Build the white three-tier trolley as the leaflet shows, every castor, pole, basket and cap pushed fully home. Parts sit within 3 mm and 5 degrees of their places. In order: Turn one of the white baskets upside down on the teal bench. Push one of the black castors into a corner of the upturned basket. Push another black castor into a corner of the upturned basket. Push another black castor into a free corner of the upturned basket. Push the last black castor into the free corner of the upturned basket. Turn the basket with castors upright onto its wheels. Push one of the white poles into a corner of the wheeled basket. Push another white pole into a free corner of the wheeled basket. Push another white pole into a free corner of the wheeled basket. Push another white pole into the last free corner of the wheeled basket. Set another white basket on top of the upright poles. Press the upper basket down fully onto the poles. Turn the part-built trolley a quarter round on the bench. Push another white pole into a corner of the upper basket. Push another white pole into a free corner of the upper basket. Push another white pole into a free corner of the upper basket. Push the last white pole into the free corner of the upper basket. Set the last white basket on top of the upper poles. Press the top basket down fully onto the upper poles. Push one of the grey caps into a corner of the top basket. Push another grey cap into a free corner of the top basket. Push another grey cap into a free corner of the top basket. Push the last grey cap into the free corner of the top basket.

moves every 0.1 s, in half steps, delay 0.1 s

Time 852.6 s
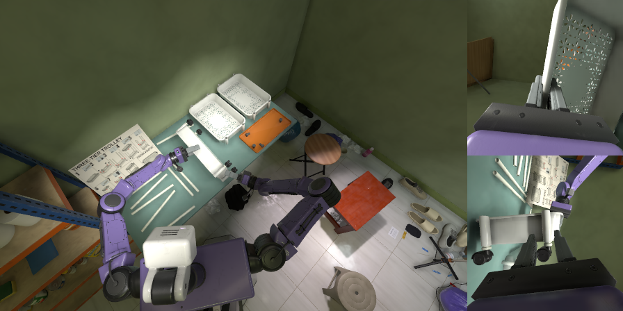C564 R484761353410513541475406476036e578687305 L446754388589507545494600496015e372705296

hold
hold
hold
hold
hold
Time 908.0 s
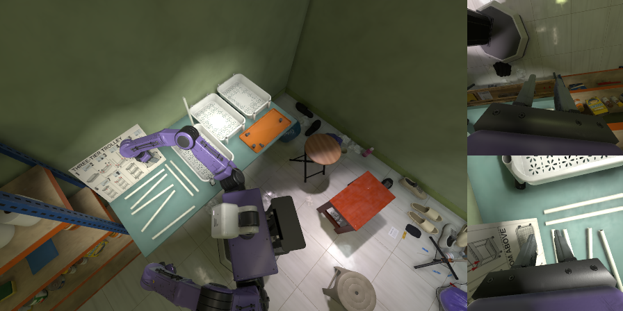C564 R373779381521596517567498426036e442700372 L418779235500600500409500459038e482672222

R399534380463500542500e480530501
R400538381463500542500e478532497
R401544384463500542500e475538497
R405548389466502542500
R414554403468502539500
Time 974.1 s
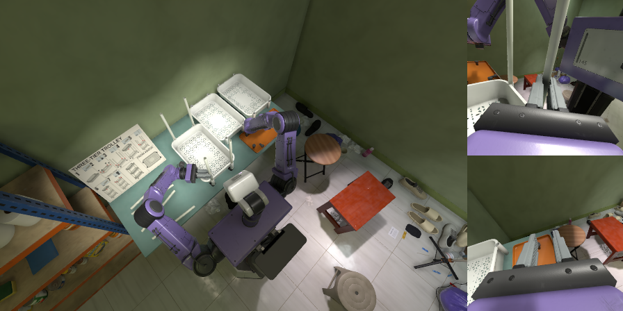C564 R562768447581534548551500414031e550683380 L463762352600500497497500400013e411707290

hold
hold
L498506499
L498512499
L500522500
L501530498500500500500
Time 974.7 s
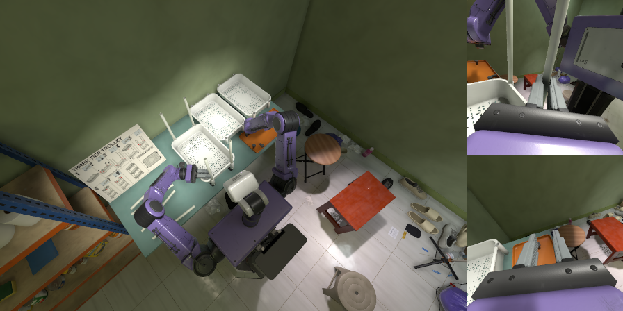C564 R562768447581534548551500414031e550683380 L463763352600500497497500400013e411708290

L503536500
L503542500
L504542501
L502540501
L500534500
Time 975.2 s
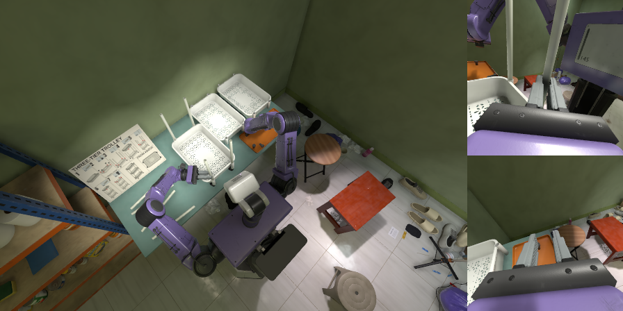C564 R562768447581534548551500414031e550683380 L464767352600498497497501400014e410711292

hold
hold
hold
hold
L497510500
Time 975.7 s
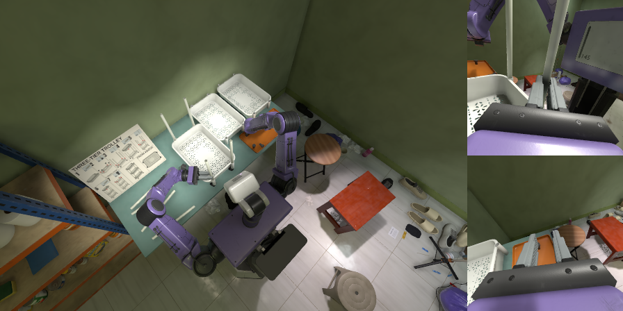C564 R562768447581534548551500414031e550683380 L464769352600498497497501400014e410713293

L494502501
L494492501
L493484500
L496484499
hold
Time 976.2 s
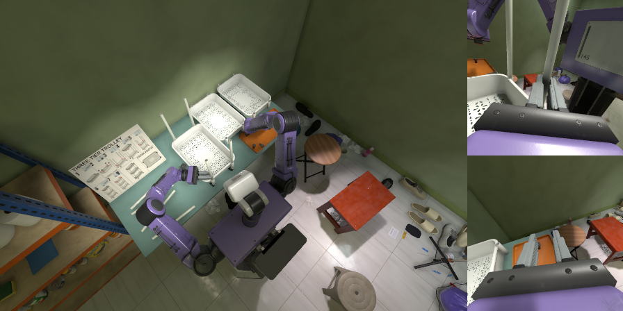C564 R562768447581534548551500414031e550684380 L463768352600500497497500400013e410711292

hold
L500496500
hold
hold
hold
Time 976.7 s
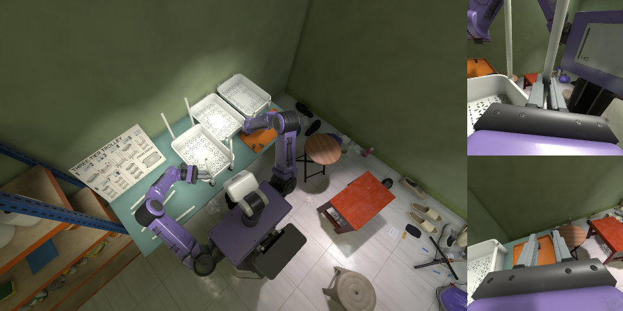C564 R562768447581534548551500414031e550683380 L463767352600500497497500400013e410710291

hold
hold
L500506500e505500506
L500512500500500500518
L500516500
